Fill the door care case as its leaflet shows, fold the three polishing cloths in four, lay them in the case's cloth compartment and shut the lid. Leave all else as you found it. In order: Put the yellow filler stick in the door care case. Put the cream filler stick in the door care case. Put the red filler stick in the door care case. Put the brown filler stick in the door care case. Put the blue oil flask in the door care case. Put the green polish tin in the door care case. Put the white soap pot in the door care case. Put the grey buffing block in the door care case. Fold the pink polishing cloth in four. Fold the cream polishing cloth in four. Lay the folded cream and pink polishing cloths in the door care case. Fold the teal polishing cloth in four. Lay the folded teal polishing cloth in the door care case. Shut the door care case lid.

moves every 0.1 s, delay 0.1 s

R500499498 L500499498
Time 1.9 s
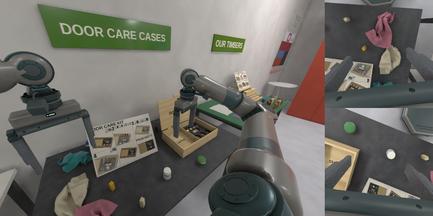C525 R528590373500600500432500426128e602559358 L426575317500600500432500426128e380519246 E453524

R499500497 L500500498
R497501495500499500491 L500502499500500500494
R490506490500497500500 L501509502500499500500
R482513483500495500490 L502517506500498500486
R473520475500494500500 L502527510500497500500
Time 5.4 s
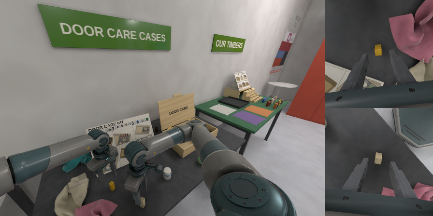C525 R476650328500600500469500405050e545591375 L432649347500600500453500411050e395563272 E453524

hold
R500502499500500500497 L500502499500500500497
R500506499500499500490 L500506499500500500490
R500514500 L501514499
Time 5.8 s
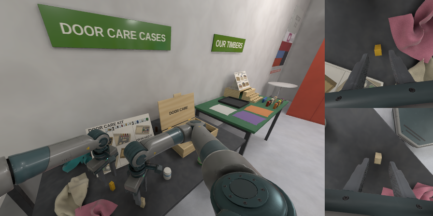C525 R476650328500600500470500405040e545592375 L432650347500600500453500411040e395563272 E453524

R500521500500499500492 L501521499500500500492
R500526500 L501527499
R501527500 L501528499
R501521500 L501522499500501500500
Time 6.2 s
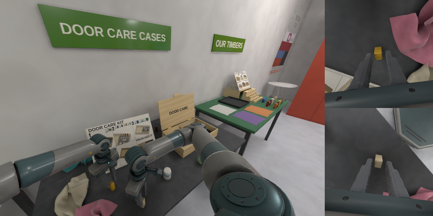C525 R476657328500600500470500404032e546595374 L432657347500600500454500411032e396568273 E453524

R500514499 L500515499
R500507499 L500507499
R500503499501500500497 L500502499500500500497
R500500499501500500497 L500500499500500500497
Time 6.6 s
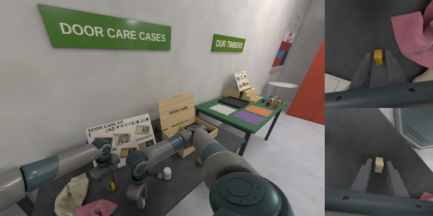C525 R476662328500600500471500404032e547598373 L432663347500600500453500412032e397572273 E453524

L500499499500500500497
hold
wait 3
R500499498500500500495 L500499498500500500495
hold
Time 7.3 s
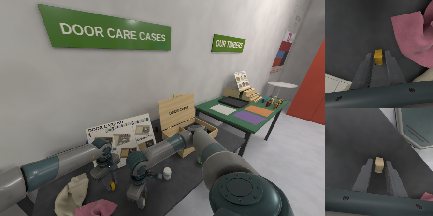C525 R476663328500600501471501404029e547598373 L432663347500600499453500412029e397572273 E453524

R500499498500500500495 L500499498500500500495
hold
R500499499500500500495 L500499499501500500495
hold
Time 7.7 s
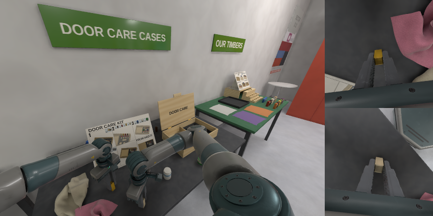C525 R476663328500600500471500404020e547598373 L432663347500600499453499412019e397572273 E453524

R500499499500500500495
hold
L500499499500500500495
hold
hold
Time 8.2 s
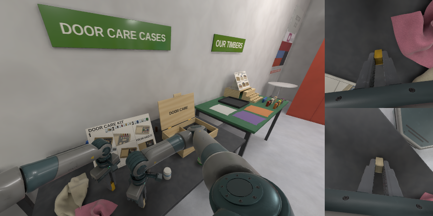C525 R476663328500600500471500404017e547598373 L432663347500600500453500412017e397572273 E453524

L501498498
R500495499e501493501 L501495498e503495502
R500488499e501486501 L500488498e503488502
R500479499e501477501 L500479499e503480502
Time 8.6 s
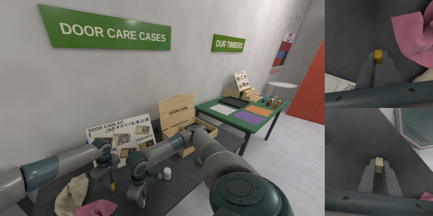C525 R476663328500600500471500404017e547598373 L432663347500600500453500412017e397572273 E453525

R501471498e501472501 L500471498e502475501
R500464498e500469501 L500464498e501470501
R500465498e500469501 L500465498e501470501
R500466499e500469501 L500466499e502470501
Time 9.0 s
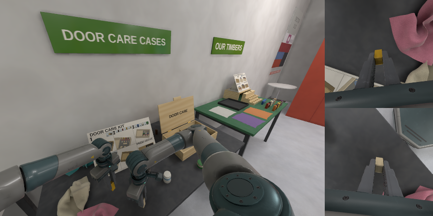C525 R476662328500600500471500404017e547598373 L432662347500600500453500412017e397572273 E453524

R500470499e500471500 L500469499e502473502
R500471499e501471500 L500470499e502474501
R500471499e501472500 L500471498e502474501
R500474499e501473500 L500475498e503476501
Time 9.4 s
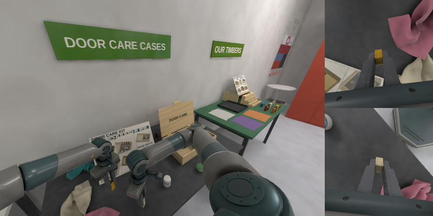C525 R476661328500600500471500404017e547598373 L432661347500600500453500412017e397572273 E453524

R500481499e501478499 L500481498e503481502
hold
R500496498
hold
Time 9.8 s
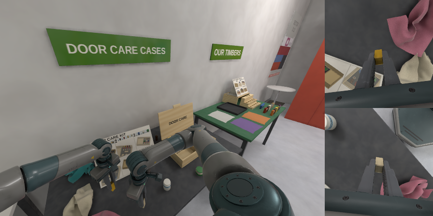C525 R476663328500600500471500404017e547597373 L432663347500600500453500412017e397572273 E453524

hold
hold
B502498497
B506494489
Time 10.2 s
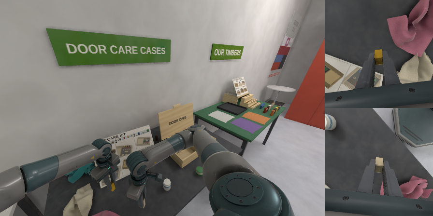C525 R476663328500600500471500404017e547597373 L432663347500600500453500412017e397572273 E453524

B511488480
B516482471
B521476461
B525471453
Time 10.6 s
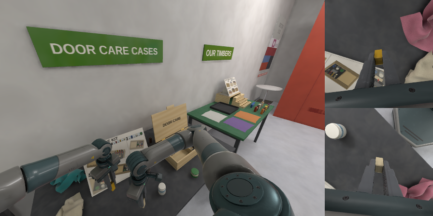C525 R476663329500600501471501404017e545597373 L432663348501600500453500412017e397572271 E453524

B528467445
B532463438
B535459433
B537455428
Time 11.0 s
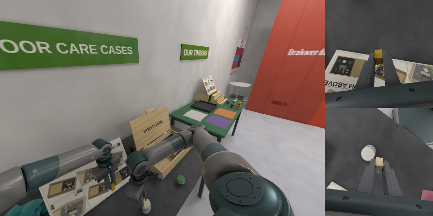C525 R476663329500600500471500404017e544597372 L432663348500600500453500412017e396572268 E453524

B538453424
B539452422
B540451420
B541450420
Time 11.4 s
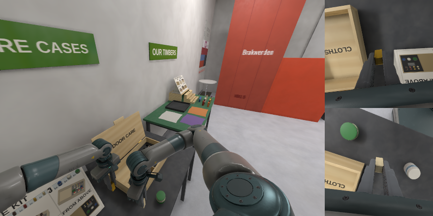C525 R477663328500600500471500404017e544597370 L432663347500600499453500412017e396572266 E453524

B540451421
B538453423
B537455427
B535458432
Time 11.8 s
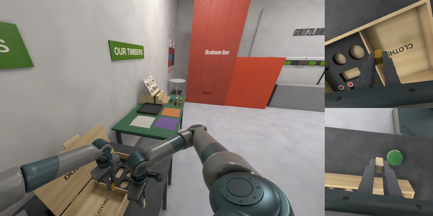C525 R477663328500600500471500404017e544597370 L432663347500600499453500412017e396571266 E453525

B532462437
B529466444
B526470451
B521476459
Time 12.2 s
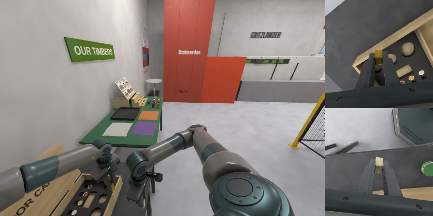C525 R476663327500600500471500404017e544597370 L432663347500600499453500412017e396571268 E453525

B517481468
B512487478
B507493488
hold
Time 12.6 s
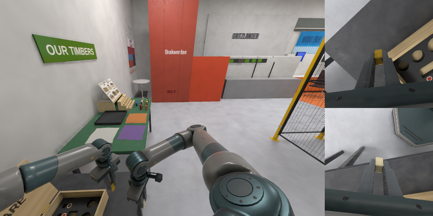C525 R476663327500600500471500404017e546597371 L432663346500600499453499412017e396571270 E453525

hold
hold
hold
hold
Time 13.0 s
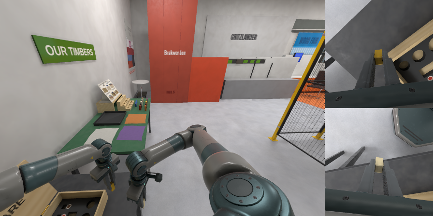C525 R476663328500600500471501404017e547597374 L432663347500600500453500412017e397571273 E453524

E504502
E522507
L499498497 E551517
E584528
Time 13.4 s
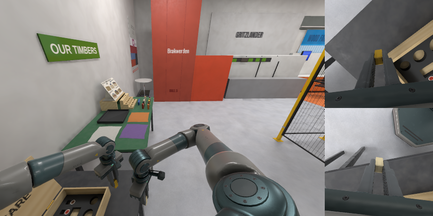C526 R481662329500600500466500406017e554597370 L438663350500600500448500414017e399571278 E455525

E613538
E634546
E645550
E645549
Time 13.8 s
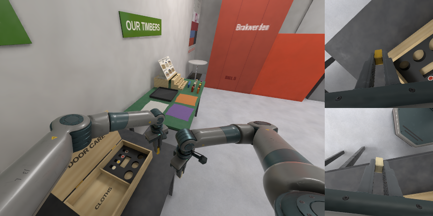C536 R532659327500600500426500433017e616593329 L504658366500600500414500449017e435567320 E484535

E633545
E611537
E579527
E545515
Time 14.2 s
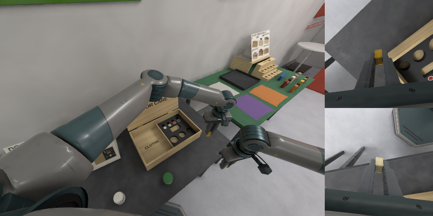C547 R580654296500600500401500483017e652589253 L577654344500600500400500502017e495563342 E516546

hold
hold
hold
hold
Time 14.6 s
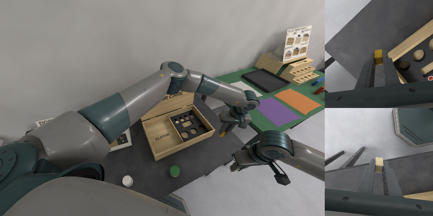C549 R587654288500600500400500494017e654588237 L589654336500600500401500513017e507562342 E522548

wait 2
L496499501500499500500
L492499505500498500500
L483499514500495500500
L473500522500493500500
L463500531500490500500
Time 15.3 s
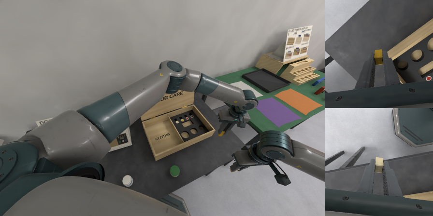C549 R587654288500600500400500494017e654588237 L587654338500600500401500511017e505562344 E522548

L457500535500488500500
L454500538500487500500
L453500538500487500500
L453500538500487500500
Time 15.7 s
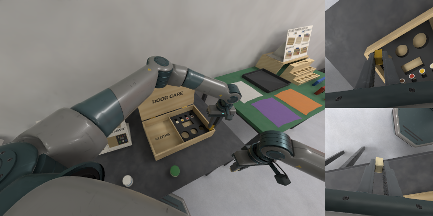C549 R587654288500600500400500494017e654588237 L574654349500600500400500498017e493561351 E522548

L453500538500486500500
L453500538500486500500
L453501539500486500500
L453501539500487500500
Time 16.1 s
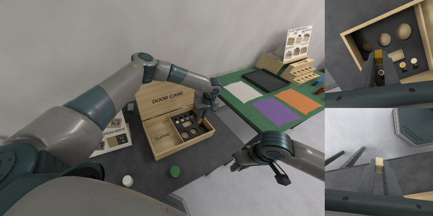C549 R587654287500600500400500494017e654588236 L559654362500600500402500482017e477560358 E522548

L454501538500487500500
L458504535500488500500
L463509531500490501500e474503503
L473518525500493501500
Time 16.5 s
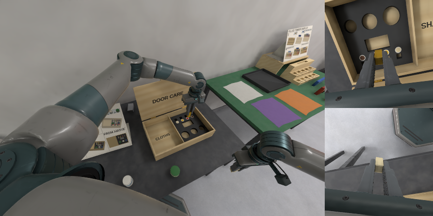C549 R587654287500600500400500494017e654588236 L544655375500600500406500467017e464560361 E522548

L482525518501496500500
L489530512501498500500
L493529509
L496522505
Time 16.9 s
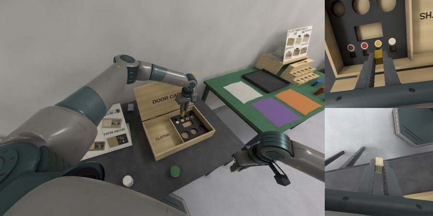C549 R587654287500600500400500494017e654588236 L537664383500600500408500461017e460565361 E522548

L498513503
hold
L499501500
hold
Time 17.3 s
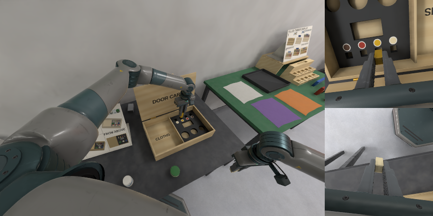C549 R587654287500600500400500494017e654588236 L536670384500600500408500461017e461569360 E522548

hold
L499500500
L499503500
L499505500
L499506499
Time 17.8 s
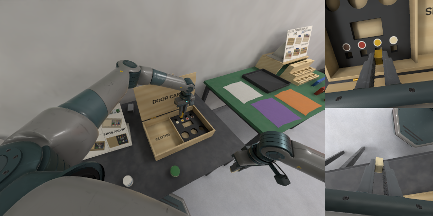C549 R587654287500600500400500494017e654588236 L536671385500600500408500461017e461569360 E522548

L499506499
L498506499
L498505500
L498505500
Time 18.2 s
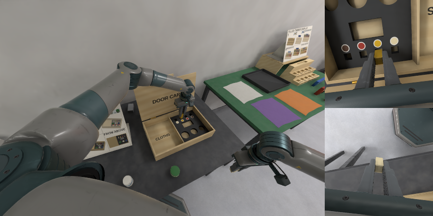C549 R587654287500600500400500494017e654588236 L536673385500600500408500461017e461571360 E522548

L499505499
L499505499
L499505499
L499505499
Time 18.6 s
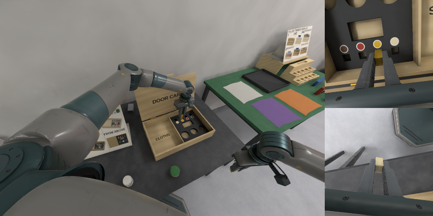C549 R587654287500600500400500494017e654588236 L536675385500600500408500461017e462572359 E522548

L499505499
L499505499
L499505499
L499505499
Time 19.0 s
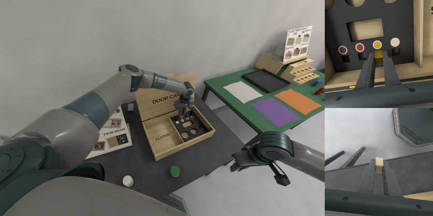C549 R587654287500600500400500494017e654588236 L536677385500600500408500461017e462574359 E522548

L499505500
L499505500
L499504499
L499499499
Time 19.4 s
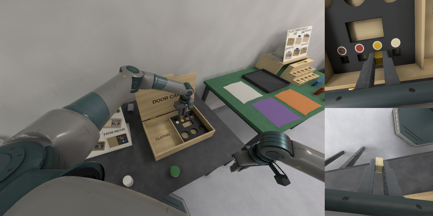C549 R587654288500600500400500494017e654588236 L536679385500600500408500461017e463575359 E522548

hold
hold
hold
hold
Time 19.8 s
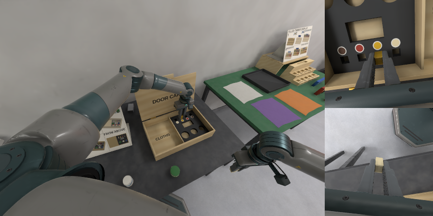C549 R587654287500600500400500494017e654588236 L536679385500600500408500461017e463575359 E522548

hold
L499499499500500500511
hold
hold
hold
